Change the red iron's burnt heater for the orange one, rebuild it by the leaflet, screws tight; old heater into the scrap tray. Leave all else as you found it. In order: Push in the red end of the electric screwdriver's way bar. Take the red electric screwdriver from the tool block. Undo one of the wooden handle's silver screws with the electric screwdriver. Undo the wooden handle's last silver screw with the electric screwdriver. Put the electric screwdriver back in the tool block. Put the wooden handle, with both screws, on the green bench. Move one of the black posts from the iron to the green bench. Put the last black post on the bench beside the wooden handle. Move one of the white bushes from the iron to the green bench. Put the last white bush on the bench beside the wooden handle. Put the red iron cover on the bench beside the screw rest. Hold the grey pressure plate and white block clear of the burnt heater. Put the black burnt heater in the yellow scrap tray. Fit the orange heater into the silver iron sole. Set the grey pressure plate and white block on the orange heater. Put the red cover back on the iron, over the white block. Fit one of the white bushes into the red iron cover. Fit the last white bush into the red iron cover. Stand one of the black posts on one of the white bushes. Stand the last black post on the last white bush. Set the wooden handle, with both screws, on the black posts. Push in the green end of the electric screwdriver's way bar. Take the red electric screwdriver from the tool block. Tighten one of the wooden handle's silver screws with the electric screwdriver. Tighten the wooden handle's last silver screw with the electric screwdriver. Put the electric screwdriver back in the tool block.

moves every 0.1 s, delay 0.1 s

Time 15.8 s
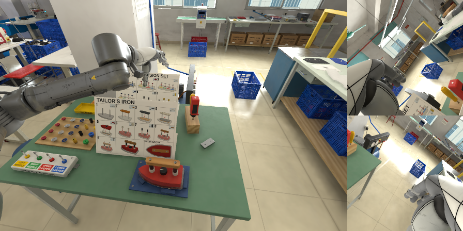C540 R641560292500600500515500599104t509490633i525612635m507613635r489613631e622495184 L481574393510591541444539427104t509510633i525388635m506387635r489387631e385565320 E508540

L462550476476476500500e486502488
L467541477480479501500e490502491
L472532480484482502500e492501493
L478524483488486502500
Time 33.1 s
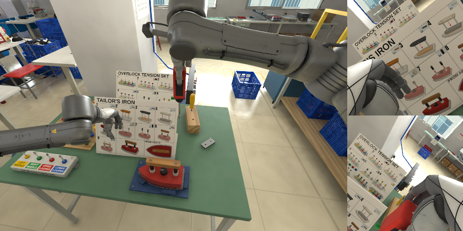C540 R502561363501600500506500600036t514524634i526576635m507576635r489546560e584530317 L438624365500600500486500401042t514479634i525420635m506420635r489457571e360569288 E508540

R465499462499502501500t505545482e472470498
R466499462499502501500t505545481e471471497 L501499499
R468502464500502500500t505545481e469479498
R473510469500502500500t505545482e472493501
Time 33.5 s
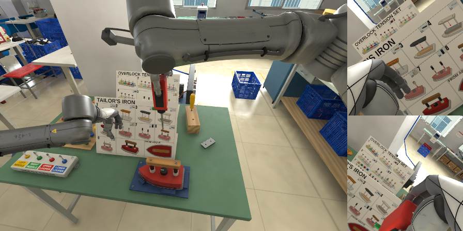C540 R489561349501600500509500600036t514524634i526576635m507576635r489546560e576520316 L438624365500600500486500401042t514479634i525420635m506420635r489457571e360569288 E508540

R479519476t505545482e477496501
R487529484500501501500t505545482e484498501
R493537490500502501500t505545481e488509504
R498539495t505545481e492520507
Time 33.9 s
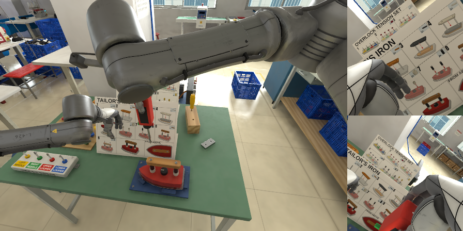C540 R479572339500600500512500599036t514524634i526576635m507576635r489546560e565518317 L438624365500600500486500401042t514479634i525420635m506420635r489457571e361569289 E508540

R501537497500501500500t505545482e496524508
R501529498500501500500t505545482e497520506
R501519498500501501500t505545482e497512503
R501508498t505545482e499507502
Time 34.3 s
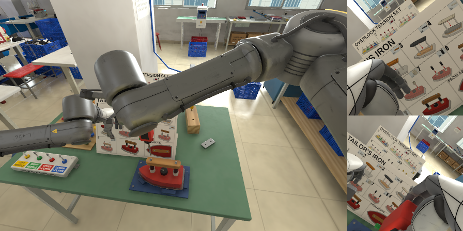C540 R478586338500600500514500599036t514524634i526576635m507576635r489546560e563525319 L438624365500600500486500401042t514479634i525420635m506420635r489457571e360569288 E508540

R501501498t505545482e499504501
R501498498500500500500t505545482
Rt505545482
Rt505545482
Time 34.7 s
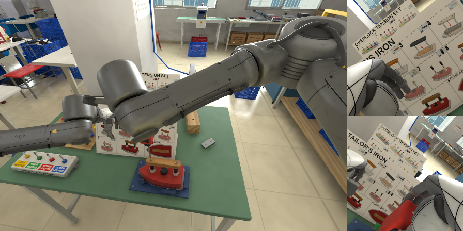C540 R478589338500600500515500599036t514524634i526576635m507576635r489546560e563526320 L438624365500600500486500401042t514479634i525420635m506420635r489457571e360569288 E508540

Rt505545482
Rt505545482 L502499499
Rt505545482 L503498499
Rt505545482
Rt505545482 L501499498
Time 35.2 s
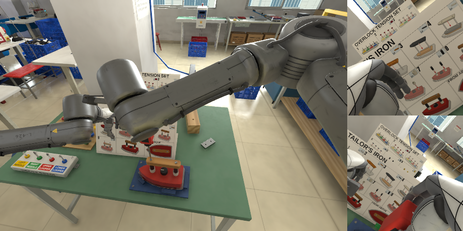C540 R478589338500600500515500599036t514524634i526576635m507576635r489546560e563526320 L438623365500600500486500401042t514479634i525420635m506420635r489457571e361569289 E508540

Rt505545482
Rt505545482
R501500499t505545482
R501502499t505545482
R501505499t505545482
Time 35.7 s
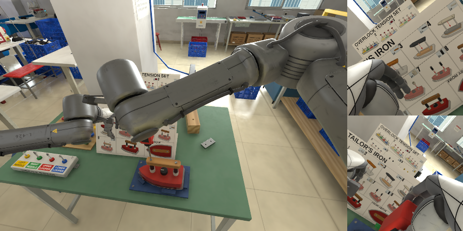C540 R478589338500600500514500599036t514524634i526576635m507576635r489546560e563527320 L438624365500600500486500401042t514479634i525420635m506420635r489457571e361569289 E508540

R501507499t505545482
R502507499t505545482
R502506499t505545482
R501505498t505545482
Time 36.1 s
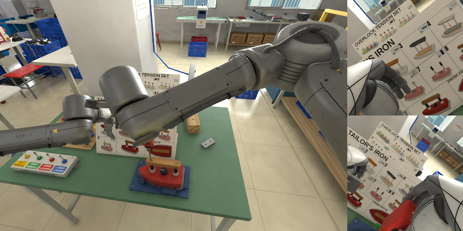C540 R478592338500600500514500599036t514524634i526575635m506576635r489546560e563529320 L438624365500600500486500401042t514479634i525420635m506420635r489457571e361569289 E508540

Rt505545482
Rt505545482
Rt505545481
Rt505545481m499478491
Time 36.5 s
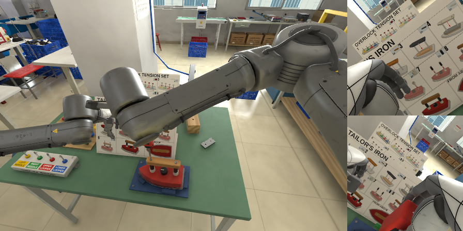C540 R478592339499600500515500599035t514524634i526575635m506575635r489546560e563529321 L438624365500600500486500401042t514479634i525420635m506420635r489457571e361569289 E508540

Rt505545481
Rt505545482
Rt505544482m500478491
Rt505544482
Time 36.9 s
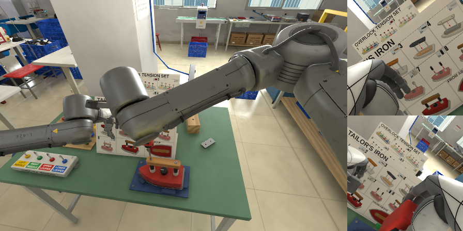C540 R478592339499600500515500599035t514524634i526576635m506576635r489546560e563529321 L438624365500600500486500401042t514479634i525420635m506420635r489457571e361569289 E508540

Rt505544482
Rt505544482
R502505499t505544482
Rt505544482
